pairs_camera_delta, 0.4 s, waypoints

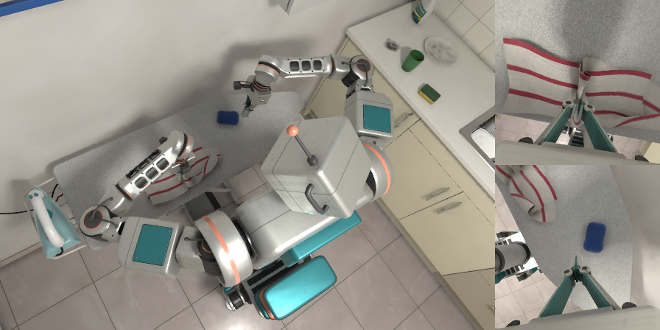R -9 -213 1347, -31 45 84, -36 -87 34, 0. L -270 41 1311, -18 41 90, 82 -44 36, 3. Camera 2141, 17 -40 -90

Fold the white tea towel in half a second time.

R: position x=-78 y=+86 z=-13 rotation rx=-1.3 ry=-8.5 rz=-5.0 grip=+1 | L: position x=-1 y=+1 z=+0 rotation rx=+1.5 ry=+2.4 rz=-0.8 grip=-3
